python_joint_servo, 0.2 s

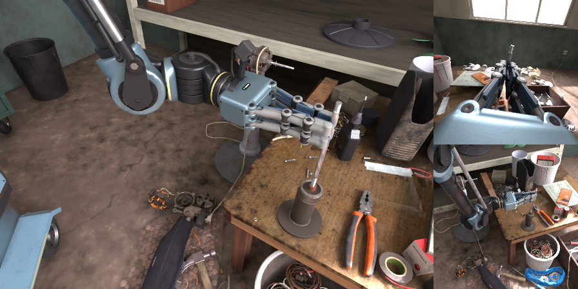R joints 92 67 160 -90 47 -80, 31 -875 270, -76 -65 1, -64 75 -17, 7. Camera -251 -660 530, 72 -15 -68, -20 -98 0
arm.servo_j([1.613, 1.170, 2.787, -1.574, 0.823, -1.394])
arm.gripper.move(0.007)

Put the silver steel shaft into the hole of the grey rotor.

arm.servo_j([1.598, 1.178, 2.767, -1.577, 0.828, -1.506])
arm.gripper.move(0.006)
